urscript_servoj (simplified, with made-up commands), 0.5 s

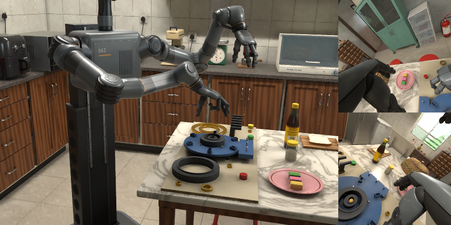R joints 69 8 -76 96 34 -65 61, 441 279 231, 1 10 -99, 69 72 8, 96, tips 17 -13 122, 29 106 123, 6 107 125, -13 40 67. L joints 12 66 29 121 79 -99 10, 480 413 446, 0 0 -100, -97 26 0, 96, tips 17 13 122, 29 -106 123, 6 -107 125, -13 -40 67. Torso joints 700. Base. Camera 1419 -828 681, -72 63 -29, 66 75 2
right: servoj([1.2074, 0.1438, -1.3317, 1.6809, 0.5941, -1.1298, 1.0689])
right: rq_move(0)
right: set_thumb([0.017, -0.013, 0.122])
right: set_index([0.029, 0.106, 0.123])
right: set_middle([0.006, 0.107, 0.125])
right: set_ring([-0.013, 0.040, 0.067])
left: servoj([0.2064, 1.1603, 0.5018, 2.1056, 1.3824, -1.7350, 0.1830])
left: rq_move(0)
left: set_thumb([0.017, 0.013, 0.122])
left: set_index([0.029, -0.106, 0.123])
left: set_middle([0.006, -0.107, 0.125])
left: set_ring([-0.013, -0.040, 0.067])
set_torso([0.700])
set_base([0.000, 0.000, 0.0000])

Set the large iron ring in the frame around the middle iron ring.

right: servoj([0.7971, 0.4245, -1.2180, 1.9032, 0.3715, -0.8827, 0.6501])
right: rq_move(2)
right: set_index([0.029, 0.106, 0.124])
right: set_ring([-0.013, 0.041, 0.067])
left: servoj([0.2068, 1.1612, 0.5024, 2.1056, 1.3830, -1.7359, 0.1832])
set_base([0.000, 0.000, 0.0005])
